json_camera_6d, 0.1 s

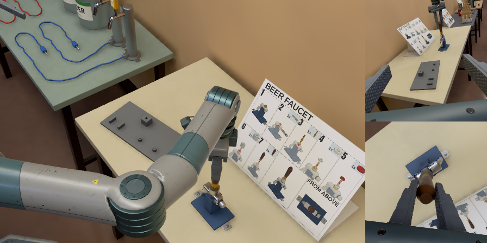R 93 135 1245, 0 69 73, 10 -72 68, 30. L -579 -313 1492, 87 45 -20, -48 70 -53, 128. Base. Camera 1209, 0 -68 -73
{"right": {"position": [0.093, 0.135, 1.245], "rotation": [-0.995, -0.073, 0.067, 0.099, -0.722, 0.685], "gripper": 0.030}, "left": {"position": [-0.579, -0.313, 1.492], "rotation": [0.095, -0.557, -0.825, -0.481, 0.700, -0.528], "gripper": 0.128}, "base": [0.000, 0.000, 0.000]}

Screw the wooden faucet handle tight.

{"right": {"position": [0.093, 0.135, 1.245], "rotation": [-0.781, -0.459, 0.424, 0.625, -0.569, 0.535], "gripper": 0.023}, "left": {"position": [-0.579, -0.313, 1.492], "rotation": [0.095, -0.556, -0.826, -0.481, 0.700, -0.527], "gripper": 0.128}, "base": [0.000, 0.000, 0.000]}
